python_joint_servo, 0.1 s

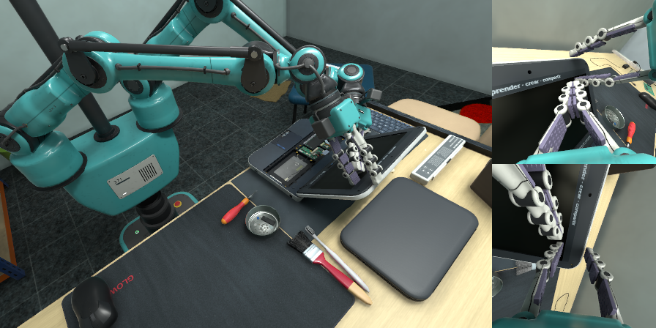R joints -44 63 96 -30 62 141, 730 342 181, 65 1 -76, 76 1 65, 45. L joints 37 54 132 71 86 128, 696 380 157, 62 -71 -33, -47 -68 57, 0. Torso joints 162. Camera 876 -50 620, -58 40 -71, 65 75 -11
right.servo_j([-0.771, 1.103, 1.681, -0.532, 1.080, 2.465])
right.gripper.move(0.045)
left.servo_j([0.646, 0.946, 2.298, 1.233, 1.498, 2.237])
left.gripper.move(0.000)
torso.move(0.162)

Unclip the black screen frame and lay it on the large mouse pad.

right.servo_j([-0.769, 1.103, 1.683, -0.527, 1.076, 2.454])
right.gripper.move(0.034)
